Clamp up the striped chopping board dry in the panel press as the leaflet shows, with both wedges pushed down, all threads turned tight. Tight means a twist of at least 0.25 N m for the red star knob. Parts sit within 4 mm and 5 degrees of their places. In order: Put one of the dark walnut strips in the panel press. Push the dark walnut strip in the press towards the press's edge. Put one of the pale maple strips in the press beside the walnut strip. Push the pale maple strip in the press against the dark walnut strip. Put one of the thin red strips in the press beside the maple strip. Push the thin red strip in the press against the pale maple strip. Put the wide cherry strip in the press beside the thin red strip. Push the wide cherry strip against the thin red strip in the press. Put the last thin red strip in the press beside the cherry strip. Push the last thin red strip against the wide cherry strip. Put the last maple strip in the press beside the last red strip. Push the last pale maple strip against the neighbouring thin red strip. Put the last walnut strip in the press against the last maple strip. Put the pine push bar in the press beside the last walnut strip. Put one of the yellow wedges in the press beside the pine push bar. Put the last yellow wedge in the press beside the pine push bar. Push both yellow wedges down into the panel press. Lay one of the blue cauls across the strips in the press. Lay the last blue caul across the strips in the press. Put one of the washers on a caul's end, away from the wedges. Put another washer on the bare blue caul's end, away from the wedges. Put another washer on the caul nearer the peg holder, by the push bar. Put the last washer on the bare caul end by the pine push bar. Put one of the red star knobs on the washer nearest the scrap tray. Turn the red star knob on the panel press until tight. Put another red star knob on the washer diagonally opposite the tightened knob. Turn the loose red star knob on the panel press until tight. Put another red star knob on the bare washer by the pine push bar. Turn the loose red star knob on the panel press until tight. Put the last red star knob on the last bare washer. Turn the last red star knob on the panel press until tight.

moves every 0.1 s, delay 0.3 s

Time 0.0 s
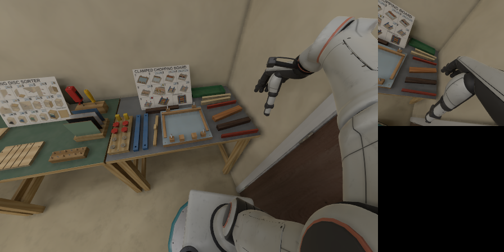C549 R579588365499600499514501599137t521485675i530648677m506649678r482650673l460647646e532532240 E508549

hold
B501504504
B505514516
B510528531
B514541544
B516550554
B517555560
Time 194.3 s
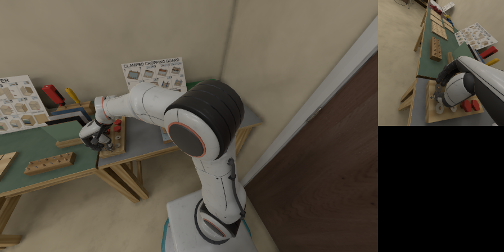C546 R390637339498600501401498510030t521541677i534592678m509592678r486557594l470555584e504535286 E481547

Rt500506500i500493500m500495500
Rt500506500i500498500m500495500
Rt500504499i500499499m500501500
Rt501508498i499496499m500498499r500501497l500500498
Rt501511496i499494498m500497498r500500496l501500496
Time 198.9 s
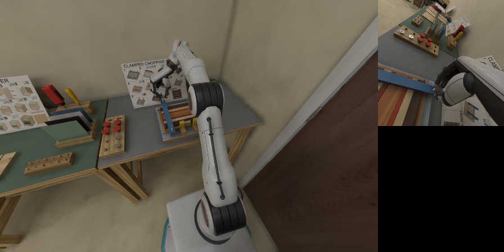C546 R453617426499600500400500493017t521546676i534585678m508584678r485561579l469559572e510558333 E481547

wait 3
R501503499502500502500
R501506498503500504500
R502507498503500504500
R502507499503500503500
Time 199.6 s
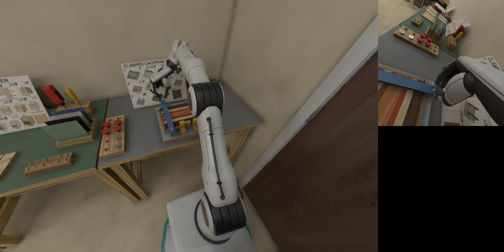C546 R452617426499600501400499493017t521546676i534585678m508584678r485561579l469559572e510558333 E481547

R501506499t500509498i498493498m500495498
R500505499500500501500
R500504499
R501504499
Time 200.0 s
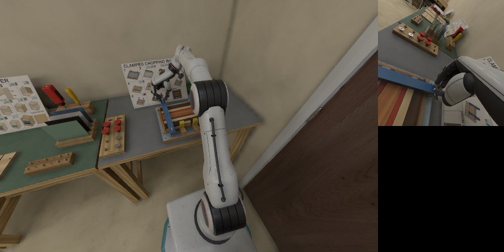C546 R453621426494600505400494493017t521546676i534585678m508584678r485561579l469559572e512554330 E481547

hold
hold
hold
R500501499
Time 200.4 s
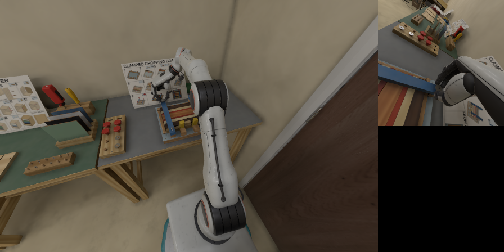C546 R452623426494600505400494493018t521545677i533584678m509583677r485561579l469559572e512554330 E481547

R500504499t501508498i499496499m500497499
Rt500503500i500499500m500499500
Rt500499500i500501500m500501500
R501500500t500499500i500501500m500502500
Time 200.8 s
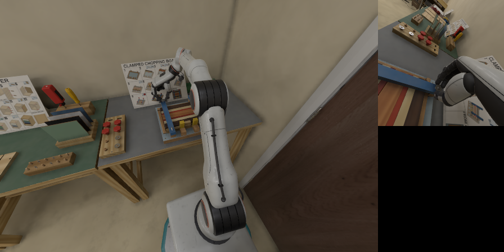C546 R452623426494600505400494493018t520545677i533584678m509583677r485561579l469559572e512554330 E481547

Rt500498500i500502500m500503500
Rt500498500i500502500m500503500
Rt500495500i500507500m500508501r500499502l500499502
Rt501497500m500509501r500500505
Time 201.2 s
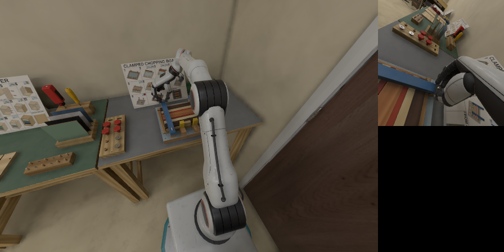C546 R452624426494600505400494493021t520543677i534586678m509584677r485561579l469559572e512555330 E481547

Rt501499500m500509501r500498505l501497507
Rm501506501r500497509l501499504
Rm501500500l501498507
Rm500498500r500501505l501499506
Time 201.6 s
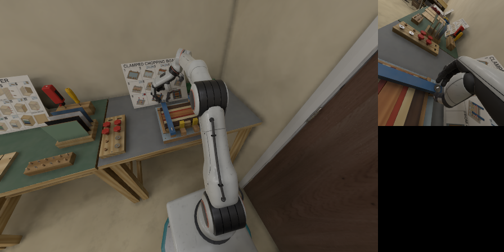C546 R452624426494600505400494493032t521539677i534592678m509592678r486560583l468558574e512555330 E481547

Rr500500503
Rr500500503
Rm500499500r500499502l501500501
R501497498r500499502
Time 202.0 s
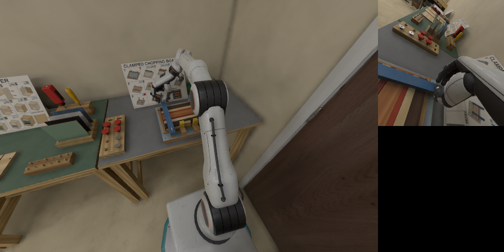C546 R452624426494600505400494493033t521540677i534593678m509594678r486558590l469556582e512555330 E481547

R500488497
R496481493500501500500t500501500i500499500
R485485481500503500500
R475495467499506499500
R469502459499507499500
